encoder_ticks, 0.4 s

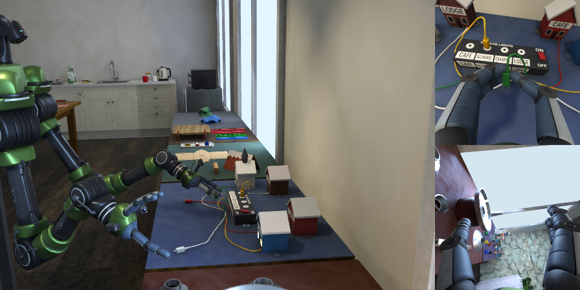R joints 45 0 137 0 -81 0, 455 -595 222, 70 -70 12, -8 8 99, 126, tips 0 -75 146, 12 74 147, -12 74 147. L joints -22 25 92 34 -59 80, 732 -76 89, 83 -13 -54, -15 -99 0, 6, tips 0 11 144, 12 -10 146, -12 -13 147. Torso joints 434. Camera 369 -1472 622, 25 94 -23, 96 -26 -2
2561,2049,3610,2050,1132,2048,126,0,-75,146,12,74,147,-12,74,147,1792,2330,3093,2429,1375,2955,6,0,11,144,12,-10,146,-12,-13,147,434

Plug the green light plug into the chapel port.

2561,2049,3610,2051,1132,2048,126,0,-75,146,12,74,147,-12,74,147,1816,2345,2921,2672,1619,2532,0,0,-9,133,12,8,138,-12,6,139,434
